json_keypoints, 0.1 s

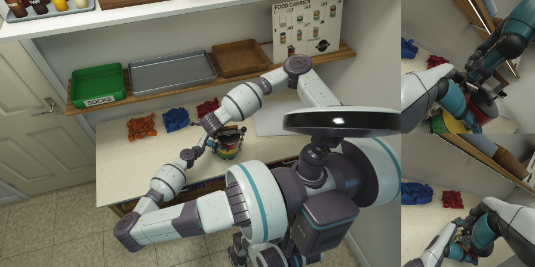R 532 146 1020, 0 0 -100, 82 -57 0, 18, tips 22 37 153, 34 74 154, 9 76 155. L 526 89 935, -13 -96 -26, -99 13 0, 116, tips 21 12 152, 29 -127 155, 6 -124 155. Base. Camera -160 389 2036, 56 -14 -81, -27 -96 -2
{"right": {"points": [531.8, 146.8, 1140.4, 516.0, 157.2, 1020.4, 547.3, 135.2, 1020.5], "thumb": [21.7, 36.7, 152.9], "index": [34.2, 74.3, 154.5], "middle": [9.0, 76.4, 155.0]}, "left": {"points": [541.4, 204.3, 965.9, 458.5, 98.4, 935.1, 593.5, 80.3, 935.4], "thumb": [21.4, 11.6, 152.4], "index": [29.3, -126.5, 154.6], "middle": [6.0, -123.7, 155.1]}, "base": [0.0, 0.0, 0.000]}

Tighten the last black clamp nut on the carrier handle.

{"right": {"points": [531.5, 146.8, 1140.4, 521.7, 153.1, 1020.4, 540.6, 139.5, 1020.4], "thumb": [22.9, 61.3, 145.0], "index": [31.7, 62.3, 150.4], "middle": [8.3, 63.0, 149.6]}, "left": {"points": [541.5, 204.1, 965.7, 465.8, 97.3, 934.8, 586.1, 81.0, 934.9], "thumb": [20.7, -14.4, 157.4], "index": [29.1, -116.4, 157.4], "middle": [6.1, -111.9, 155.6]}}
